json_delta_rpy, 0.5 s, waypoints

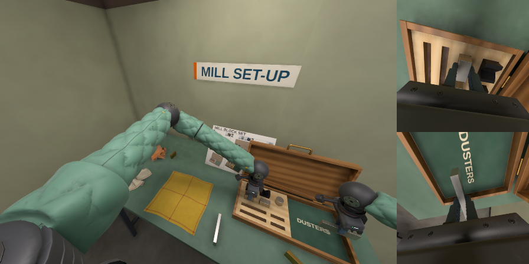R 602 -424 972, -2 -22 -98, 100 -5 0, 14. L 656 -72 914, 0 0 -100, 100 -5 0, 25. Base. Head 22 32. Camera 149 28 1610, 78 32 -54, 37 -93 -1

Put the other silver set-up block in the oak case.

{"right": {"position": {"x": -0.1, "y": 0.1, "z": 1.6}, "rotation": {"roll": -0.1, "pitch": 0.0, "yaw": 0.0}, "grip": 0.06}, "left": {"position": {"x": -0.1, "y": 0.2, "z": -6.0}, "grip": 0.00}}
